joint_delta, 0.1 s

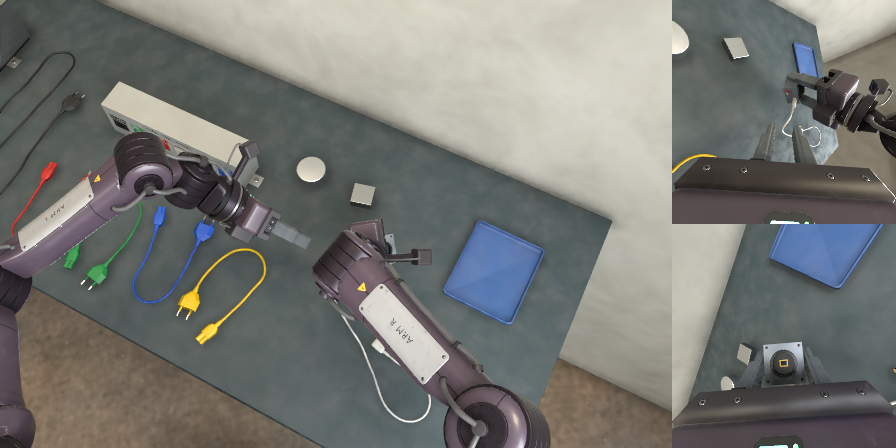R joints 112 15 -117 87 -61 -8 42, 633 -50 75, 53 -1 -85, -74 -50 -45, 50. L joints 72 45 -57 90 -70 15 -62, 573 76 137, 16 -73 -67, -36 -67 65, 24. Torso joints 600. Camera 187 -193 1160, 38 20 -90, 41 -91 -3

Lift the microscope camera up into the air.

R503582509581578442492490 L508467493491506480516500
